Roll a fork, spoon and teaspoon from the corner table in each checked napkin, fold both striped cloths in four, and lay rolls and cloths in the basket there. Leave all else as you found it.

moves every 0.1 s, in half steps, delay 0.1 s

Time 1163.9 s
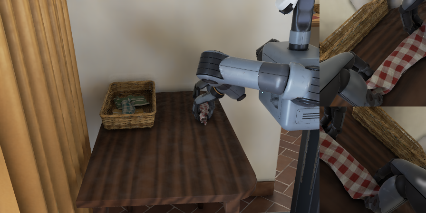C524 R549664626500600500400500492014t517532622i525560624m506564624r486563621e653640610 L544662584500600507594502465023t517477624i525437625m506438625r487443622e538579492

hold
Rt500504499i500497499
Rm500498500
hold
hold
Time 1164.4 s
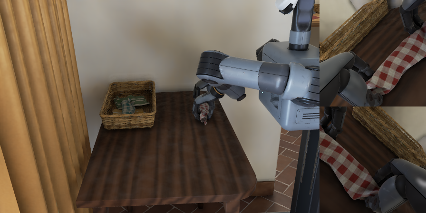C524 R549664626500600500400500492010t517533622i524558623m506562624r486563620e653640610 L544662584500600507594502465022t517477624i525437625m506439625r487444621e538579493

hold
hold
hold
hold
hold
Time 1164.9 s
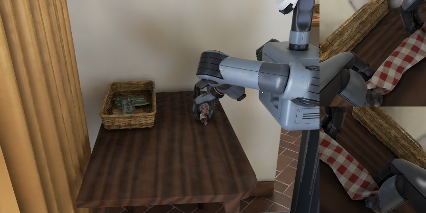C524 R549664626500600500400500492010t517533622i524557623m506562624r486563620e653640610 L544662584500600507594502465022t517477624i525437625m506439625r487444621e538579493

hold
hold
hold
hold
hold
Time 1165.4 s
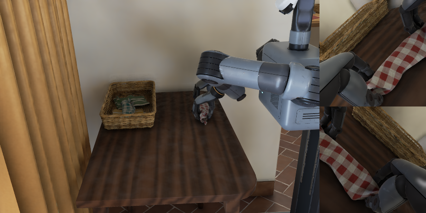C524 R549664626500600500400500492009t517534622i524557623m506561624r486563620e653640610 L544662584500600507594502465022t517477624i525437625m506439624r487444621e538579493

hold
hold
hold
hold
hold
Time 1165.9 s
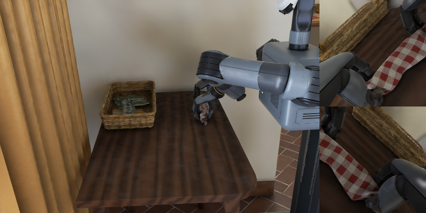C524 R549664626500600500400500492009t517534622i524557623m506561624r486563620e653640610 L544662584500600507594502465022t517477624i525437625m506439624r487444621e538579493

hold
hold
hold
R498492500 L500498498
R498484500 L498488500
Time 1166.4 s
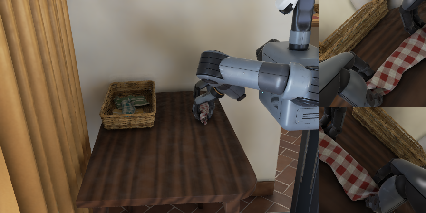C524 R549664626500600500400500492009t517534622i524557623m506561624r486563620e653640610 L544662584500600507594502465022t517476624i525437625m506439624r487444621e538579493

R496478500 L498482500
R498478500 L500480500t501493499i500505499r500501500
R498478500 L498480500i500503500m500501500
R498478500 L498480500t500497500m500502500r500502500
R498478500 L498480500t500497500i500503500m500502500r500502500
